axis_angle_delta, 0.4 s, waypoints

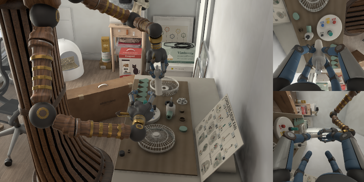R 525 -184 1057, 0 100 0, 71 0 70, 80, tips 0 -50 179, 50 0 179, 0 50 178, -50 0 179. L 595 90 1066, 9 2 -100, -80 -59 -9, 35, tips 0 28 177, 27 1 178, 0 -27 178, -28 0 178. Base. Camera 624 -1470 1886, -9 85 -52, 99 10 0

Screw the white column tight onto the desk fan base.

right position: 0.0 0.0 0.0; gripper: 8.0; thumb: 0.0 0.0 0.0; index: 0.0 0.0 0.0; middle: 0.0 0.0 0.0; ring: 0.0 0.0 0.0
left position: -6.8 -2.7 -1.6; rotation: -0.02 0.26 -0.97 20.1; gripper: 2.0; thumb: 0.0 -2.6 -1.6; index: -3.9 0.0 -2.7; middle: 0.0 3.9 -2.7; ring: 3.9 0.0 -2.6
